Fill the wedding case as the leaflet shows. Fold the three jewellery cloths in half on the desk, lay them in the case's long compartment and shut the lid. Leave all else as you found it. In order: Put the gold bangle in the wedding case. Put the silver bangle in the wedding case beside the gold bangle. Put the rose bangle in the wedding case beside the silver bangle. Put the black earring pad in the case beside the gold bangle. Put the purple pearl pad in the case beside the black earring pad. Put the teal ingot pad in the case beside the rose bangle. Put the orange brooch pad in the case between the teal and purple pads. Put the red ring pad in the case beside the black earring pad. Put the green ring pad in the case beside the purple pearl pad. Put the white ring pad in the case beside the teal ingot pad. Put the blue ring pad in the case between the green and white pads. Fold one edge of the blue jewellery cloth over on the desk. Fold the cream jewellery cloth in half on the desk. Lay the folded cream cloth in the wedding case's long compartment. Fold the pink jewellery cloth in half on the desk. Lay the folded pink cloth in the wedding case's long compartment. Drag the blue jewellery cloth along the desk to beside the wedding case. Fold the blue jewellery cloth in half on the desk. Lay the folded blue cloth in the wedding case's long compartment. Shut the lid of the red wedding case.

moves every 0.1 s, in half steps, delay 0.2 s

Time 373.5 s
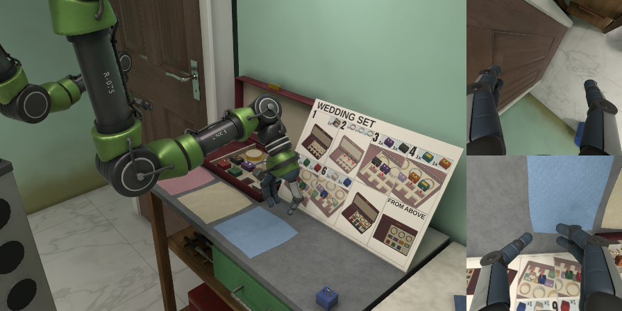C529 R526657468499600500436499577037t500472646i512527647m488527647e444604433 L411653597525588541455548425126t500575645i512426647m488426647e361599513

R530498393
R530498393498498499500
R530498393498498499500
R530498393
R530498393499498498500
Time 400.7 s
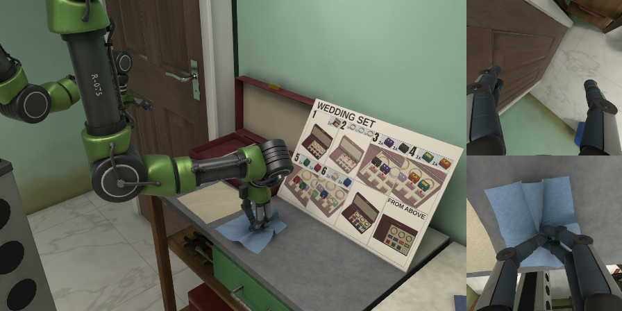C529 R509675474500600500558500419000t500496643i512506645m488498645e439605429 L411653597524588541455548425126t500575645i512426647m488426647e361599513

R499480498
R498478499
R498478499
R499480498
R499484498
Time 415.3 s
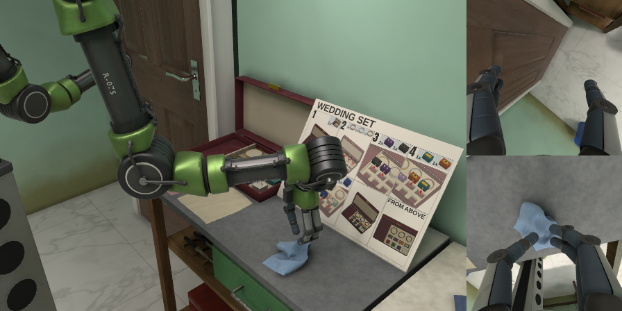C529 R533661446501600498547498412015t500483645i512516647m488515647e455603430 L411653597524588541455548425126t500575645i512426647m488426647e361599513

R474516544480480487500t500504500i500495500m500495500
R472520542478480487500t500504500i500494500m500495500
R475524540480484487500t500504500i500494500m500495500
R481532530487490491500t500504500i500495500m500495500
R486534518t500504501
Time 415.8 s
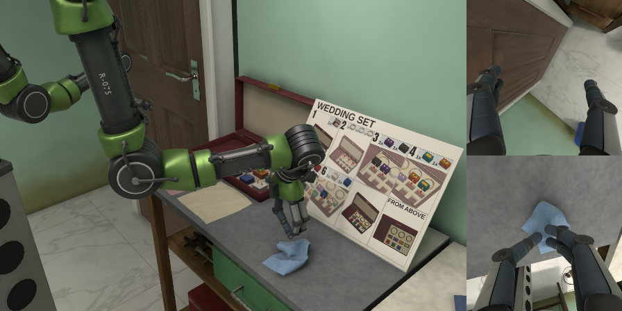C529 R528665455511598484557480421002t500489645i512508647m488508647e448604431 L411653597524588541455548425126t500575645i512426647m488426647e361599513

R490528509t500501500i500498499m500499499
R493520504t500507497i500494497m500494497
Rt500515492i500488494m500487494
Rt500523486i500482490m500482490
Rt500516491i500487494m500487494
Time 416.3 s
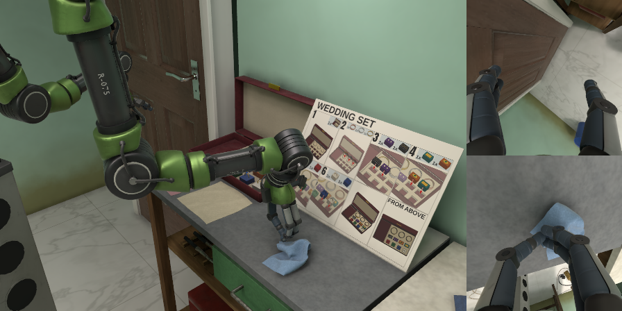C529 R526671458515597480559475423000t500494645i512503646m488503646e446604431 L411653597524588541455548425126t500575645i512426647m488426647e361599513

Rt500509496i500492497m500493497
Rt500501499i500498499m500498499
R498500499t500498501i500501501m500501501
R498502499t500498500i500501500
R498506501
R500508500
R500510500
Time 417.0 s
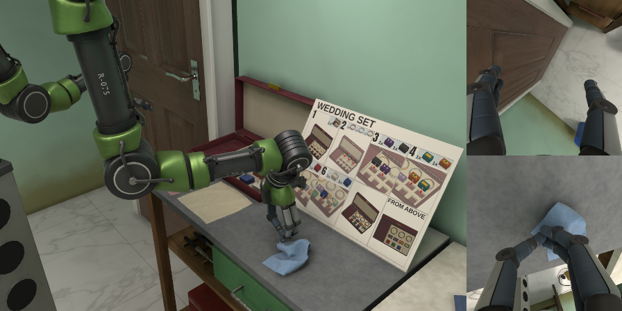C529 R526672458515597480559475423000t500494644i512502646m488503646e446604431 L411653597524588541455548425126t500575645i512426647m488426647e361599513

R499510498
R498510499t500501500
R498510499t500509496i500492497m500493497
R498512499t500518490i500485492m500486492
R499510498t500522487i500482490m500482490
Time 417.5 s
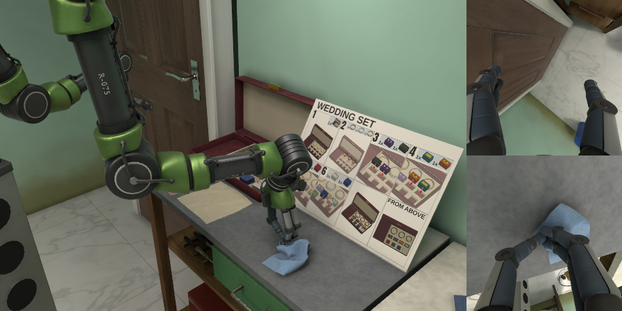C529 R526674459515597480559475423000t500494644i512502646m488502646e446604431 L411653597524588541455548425126t500575645i512426647m488426647e361599513

R499508498i500482490
Ri500483491
R498502501
R498498499
hold
hold
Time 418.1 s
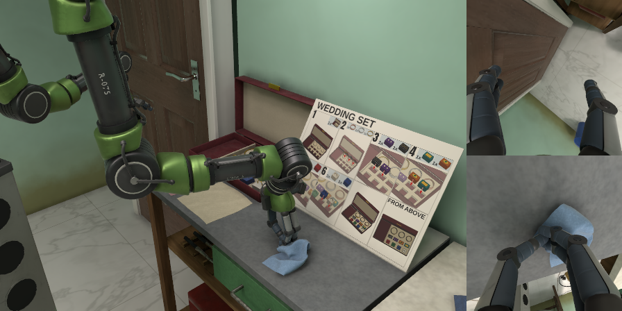C529 R526676458515597480559475423000t500498642i512500645m488500645e446604431 L411653597525588541455548425126t500575645i512426647m488426647e361599513

R500500500
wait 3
R501500502
R505500505
R509500512
R515502517
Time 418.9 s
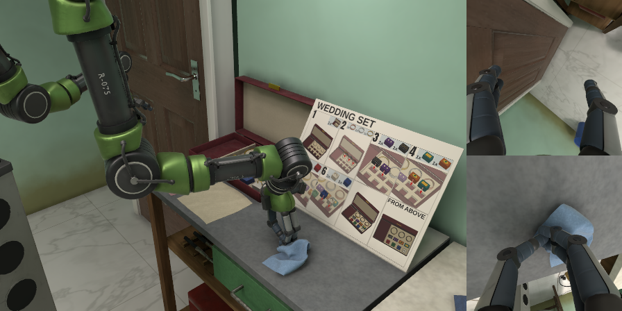C529 R526676459515597480559475423000t500498642i512499645m488500645e446604432 L411653597525588541455548425126t500575645i512426647m488426647e361599513

R517502518
R519502518
R520502520
R520502520
R518502520
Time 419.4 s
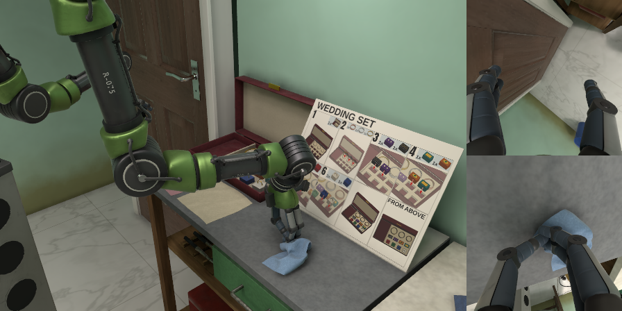C529 R529676462515597480559475423000t500498642i512499645m488500645e450604433 L411653597525588541455548425126t500575645i512426647m488426647e361599513

R520502520
R520502520
R520502520
R520502520
R517502518
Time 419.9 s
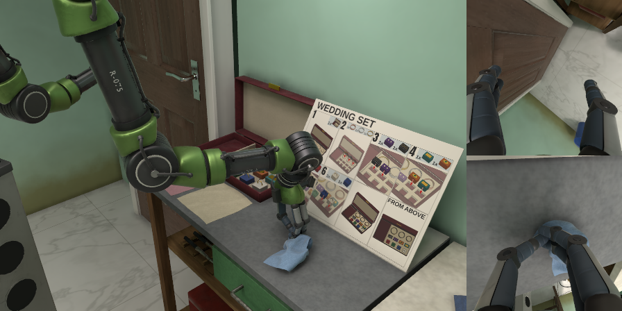C529 R533676466515597480559475423000t500498642i512499645m488500645e455603435 L411653597525588541455548425126t500575645i512426647m488426647e361599513

R514502515
R511502512
hold
hold
hold
